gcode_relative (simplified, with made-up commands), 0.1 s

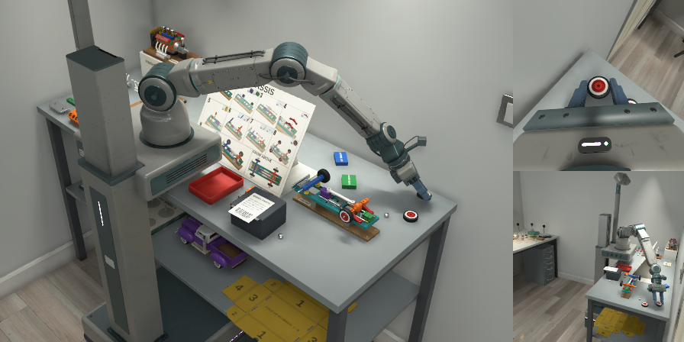R 490 -654 43, 28 -60 -75, -76 -61 21, 42. Base. Camera -931 -1277 1134, 61 56 -57, 68 -74 0

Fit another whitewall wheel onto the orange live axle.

G91 G1 X-3.2 Y1.6 Z0.9 A0.3 B2.5 C0.1 S31.6
M100 (base) -0.1 0.0 0.0
